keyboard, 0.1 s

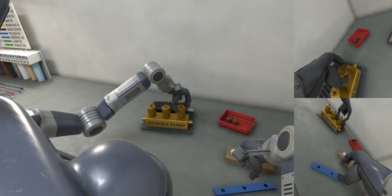R 248 498 374, 0 100 0, 0 0 100, 28, tips 15 26 125, 24 68 126, 7 69 126, -10 41 66, -22 39 59. L 99 486 697, 0 100 0, -84 0 -55, 30, tips 15 -25 124, 24 -69 125, 6 -70 125, -9 -40 59, -21 -40 54. Base. Camera 594, -6 51 86, 99 11 0

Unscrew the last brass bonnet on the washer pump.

L> q12 x15 thumb 0 -2 -1 index -1 1 0 middle 0 1 0 ring -1 -1 -1
